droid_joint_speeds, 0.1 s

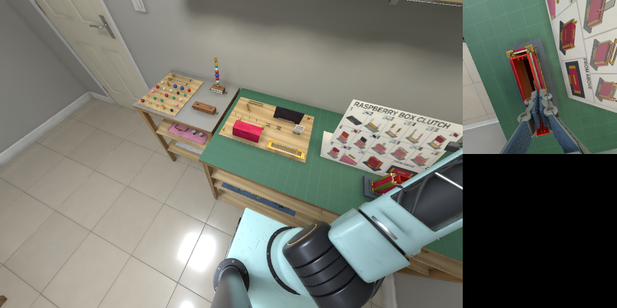R joints 35 54 -18 64 16 64 38, 489 -440 153, -1 0 -100, 100 1 -1, 1. Torso joints 399. Base. Camera -17 162 720, 47 21 -85, 40 -91 0

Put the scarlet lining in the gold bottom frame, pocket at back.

[0.01, 0.03, 0.00, -0.02, 0.00, -0.01, 0.00, 1.00, 0.000, 0.000, 0.000, 0.00]
